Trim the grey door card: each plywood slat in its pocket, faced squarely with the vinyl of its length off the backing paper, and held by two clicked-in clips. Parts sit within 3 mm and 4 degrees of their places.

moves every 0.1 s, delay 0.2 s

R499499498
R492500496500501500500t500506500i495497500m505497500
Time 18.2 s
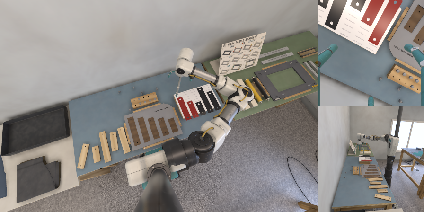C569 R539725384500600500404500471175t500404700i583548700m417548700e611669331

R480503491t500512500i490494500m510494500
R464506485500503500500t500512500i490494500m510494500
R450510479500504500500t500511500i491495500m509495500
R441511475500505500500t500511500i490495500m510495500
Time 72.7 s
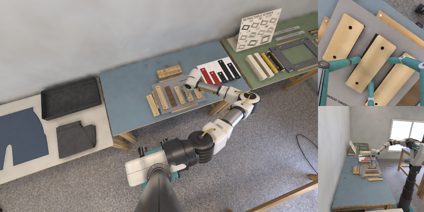C569 R566777389503600501406503465071t500465700i536529696m460522700e619670322

R499494499500499502500
R500496499501497503500m499497500
R500499499501497503500i499499499
R500501499
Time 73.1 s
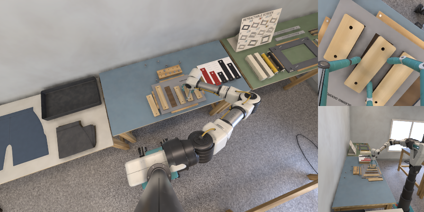C569 R566775389501600501407501463073t500466700i535530696m456520701e619670321

R500502499i499499499m500497500
hold
R499500498
R499500497
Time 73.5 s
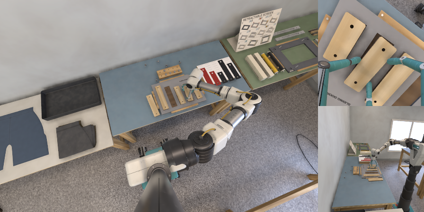C569 R566776389499600501407500462073t500466700i534530694m455520701e620670320

R499500497500500500500
R500500498499500500500
R500500499
R501500500499500499500
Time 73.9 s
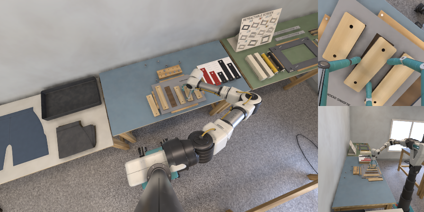C569 R566776388499600501407500462073t500466700i534530694m455519701e620670320

R500501499500500497500
R499502499501500495500
R498502499502500495500
hold
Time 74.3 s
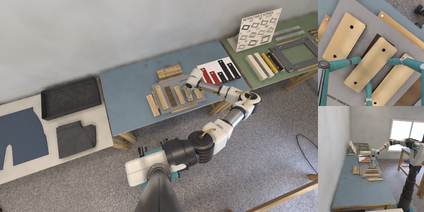C569 R566777389502600501407502462073t500466700i534531694m455520701e619670321

Ri500498500m498497500
Ri500499500
hold
Ri500500499
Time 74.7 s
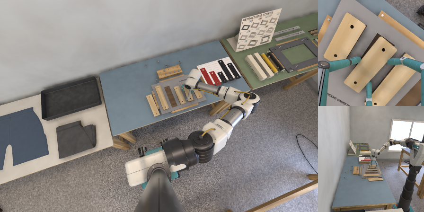C569 R566777389504600502408504462073t500466700i534531694m456519700e619671322

R500500499m497498501
R499497499
R499495499
R498494499
R500494499500497501500m498497500
R503496498500493504500m498497500
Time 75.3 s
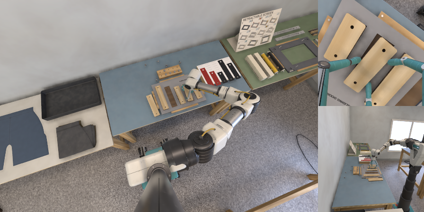C569 R566776389504600502408505462075t500466700i534532693m453519701e619670321

R505498498501492505500i499500500m498497500
R504500498
R501501498m499497500
R500501499500499501500t500502500i499498499
